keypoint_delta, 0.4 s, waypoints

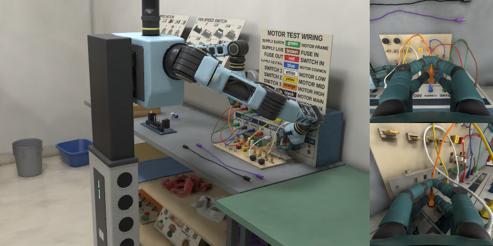R 404 578 1714, -31 71 63, -40 -70 59, 0, tips 18 -2 131, 19 7 132, -19 11 131, -19 -10 130. L 217 419 1808, 0 100 0, -50 0 87, 0, tips 19 3 131, 19 -6 132, -19 -10 131, -19 11 131. Base. Camera 1437, 0 27 96, 100 -1 0

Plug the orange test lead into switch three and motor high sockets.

R500500501503503497500497503t500520486i500468477m500469480r500530481 L501501501498499503502499496t500474482i500539469m500537474r500463474 B500500500
